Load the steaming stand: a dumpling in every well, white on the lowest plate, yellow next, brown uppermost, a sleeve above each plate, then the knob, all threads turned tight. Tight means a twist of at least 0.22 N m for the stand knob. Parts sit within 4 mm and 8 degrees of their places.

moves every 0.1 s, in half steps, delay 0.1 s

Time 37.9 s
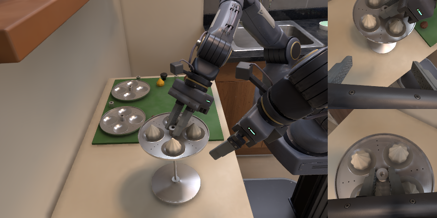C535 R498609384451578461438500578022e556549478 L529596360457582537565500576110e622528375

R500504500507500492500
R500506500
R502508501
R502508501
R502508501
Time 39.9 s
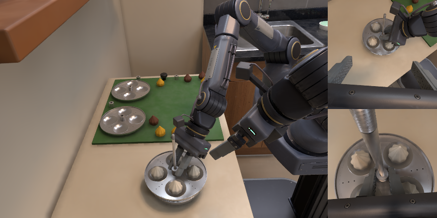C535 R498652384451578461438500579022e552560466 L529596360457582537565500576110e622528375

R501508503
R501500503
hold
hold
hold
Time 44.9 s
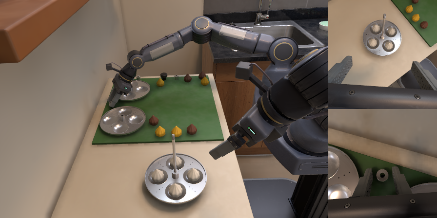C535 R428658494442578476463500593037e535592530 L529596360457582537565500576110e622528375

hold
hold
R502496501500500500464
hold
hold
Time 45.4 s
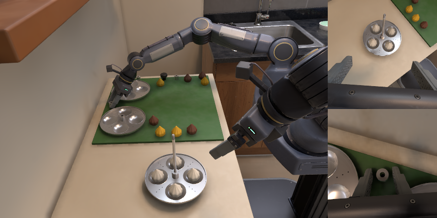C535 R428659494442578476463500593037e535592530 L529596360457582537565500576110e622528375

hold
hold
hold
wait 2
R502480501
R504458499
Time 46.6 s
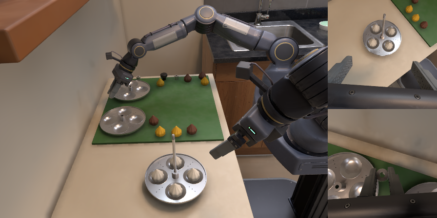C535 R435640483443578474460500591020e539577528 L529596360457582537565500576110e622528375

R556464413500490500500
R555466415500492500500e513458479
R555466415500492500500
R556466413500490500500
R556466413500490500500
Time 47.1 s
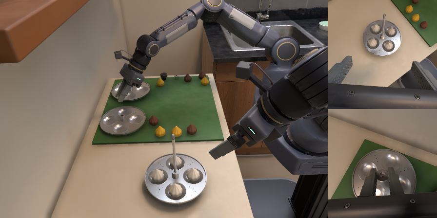C535 R448631462445578470453500588020e543566524 L529596360457582537565500576110e622528375

R555468417500492500500
R555468415500492500500
R555466415500490500500
R558466414500490500500e509478465
R557466416500492500500e507482465
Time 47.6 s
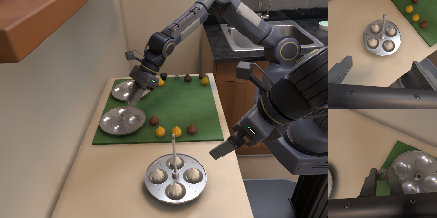C535 R463623438447578466445500584020e547557514 L529596360457582537565500576110e622528375

R555466417498492499500
R556464413498490499500
R555468417500490500500
R555468415500490500500
R555468417500492500500
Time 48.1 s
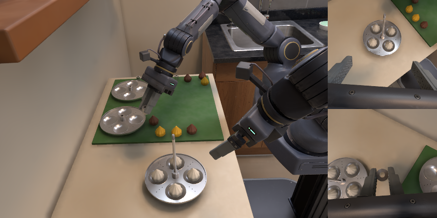C535 R478614415450578461438500579020e549552503 L529596360457582537565500576110e621527375

R558466414500492500500
R557466416500492500500
R557474416499490502500
R554486419497490501500e504506449
R541498438498494499500e499510458
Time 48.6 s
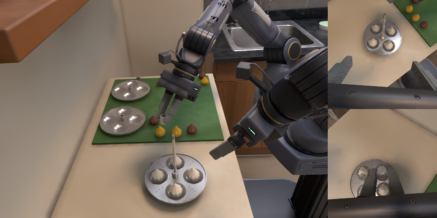C535 R495607389454578457432500573020e553550486 L529596360457582537565500576110e621528375

R528502459500496500500e499508470
R514502482
R508500496
hold
hold
hold
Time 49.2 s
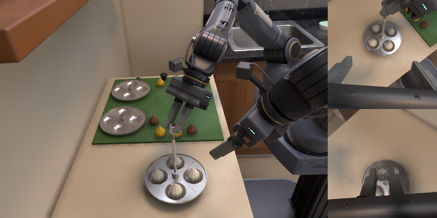C535 R498607384455578456430500572020e553551482 L529596360457582537565500576110e621527375

hold
hold
R503498505
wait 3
R501500503
R501504503
R501512503
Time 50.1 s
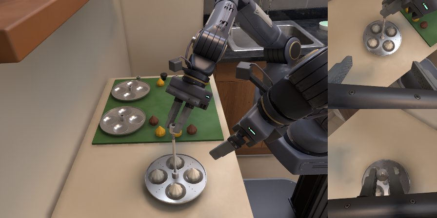C535 R498608384455578456430500572020e553551482 L529596360457582537565500576110e621527375

R503518503
R503516503
R501512503
hold
hold
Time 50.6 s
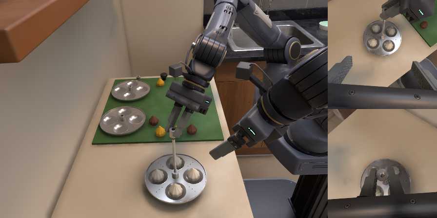C535 R498612384455578456430500572020e552551482 L529596360457582537565500576110e621527375

hold
R502500501503500497500
R502504501506500494500
R502508501506500496500
R502510501
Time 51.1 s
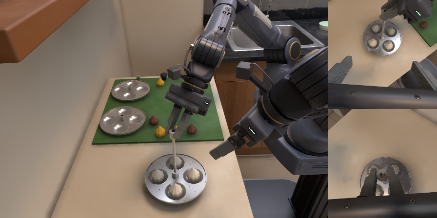C535 R498613384457580458430500572020e552552480 L529596360457582537565500576110e621527375

R501510503
R501508503
hold
R501506503501500498500
hold
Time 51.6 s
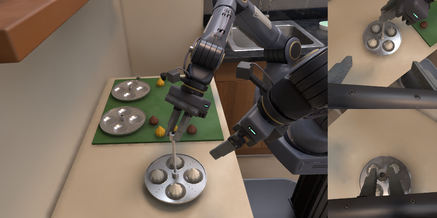C535 R498614384457580459430500572020e551553480 L529596360457582537565500576110e621527374

hold
R503496503498500508500
R505488504495500515500
R506486502496500513500
R505492504
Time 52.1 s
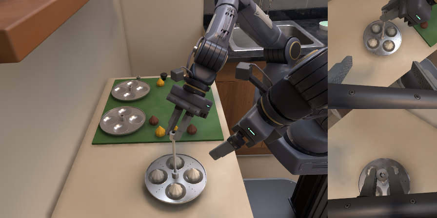C535 R498613384451576457431496572020e554550480 L529596360457582537565500576110e621527375

R506502502
R506506502
R506510502
R506510502
hold
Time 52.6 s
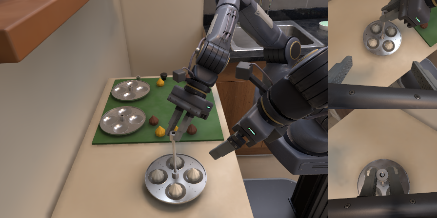C535 R498615384451576457431496572020e554550480 L529596360457582537565500576110e621527375

hold
hold
R504504501499500496500
R503514503498500493500
R503534503498500493500
R501552503499500496500
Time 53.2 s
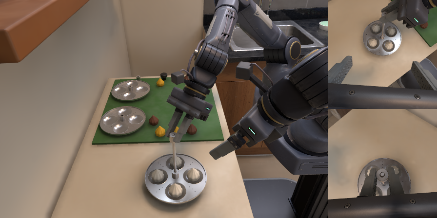C535 R498617384453577456431499572020e552552480 L529596360457582537565500576110e622527375

R501568503
R501572503e483526486
R501574503e484526484
R503576503
R503566503
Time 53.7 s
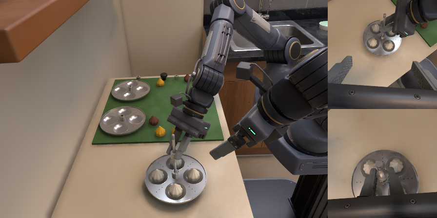C535 R498634384455578456431500572020e549557477 L529596360457582537565500576110e621527375

R503554503
R501536503
R501518503500500500513
hold
hold
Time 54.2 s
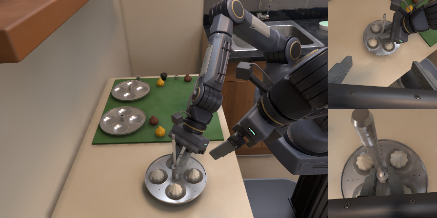C535 R498647384455578456430500572020e548561472 L529596360457582537565500576110e621527375

hold
hold
hold
hold
hold
R510484509
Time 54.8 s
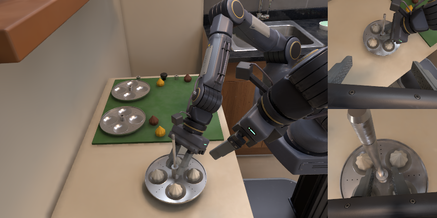C535 R498647384455578456431500572033e548561472 L529596360457582537565500576110e621527375

R519470519
R527454538
R532448557501500498516
R524462580504502495500
R513486595507504492500
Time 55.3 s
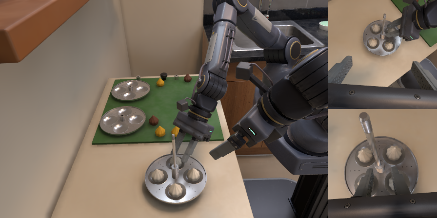C535 R504638394455578457430500572033e553550484 L529596360457582537565500576110e621527375

R502506602509506490500
R496514602510506489500e496498570
R494518601510506489500e493504572
R494518601508506488500
R495518604508506488500
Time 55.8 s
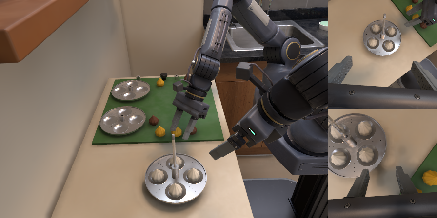C535 R503640420461585466434500575049e553548502 L529596360457582537565500576110e621528375

R496516596509506490500
R497512573507504492500
R500508546504504495500
R501504523503502499500
hold
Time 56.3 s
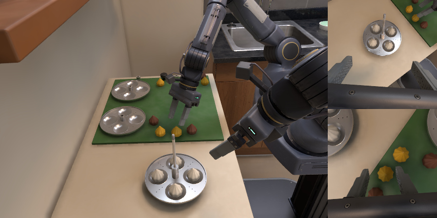C535 R502644440466590472438500578049e554548512 L529596360457582537565500576110e621528375

hold
hold
hold
R501526503
R501552503
R502556501
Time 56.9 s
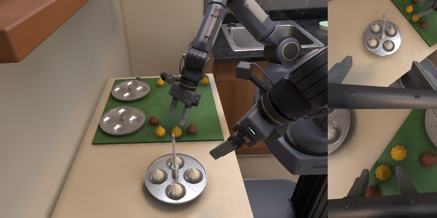C535 R501648440465590473438500578049e552549510 L529596360457582537565500576110e621528375

R502546501500500500493
R502534501
R502522501
hold
R503500503
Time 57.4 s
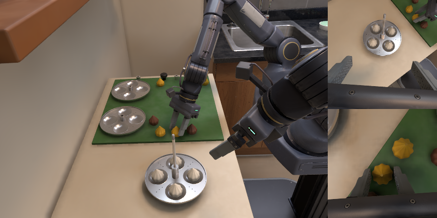C535 R501658439466590473438500578042e549552506 L529596360457582537565500576110e621528375

hold
R501498503500500500489
hold
hold
hold
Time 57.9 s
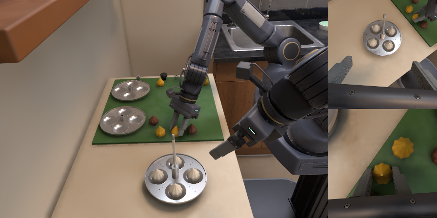C535 R501658440466590473438500578036e549552506 L529596360457582537565500576110e621528375

R502490501
R502474501
R492450504e509494530
R475430506
R446434512
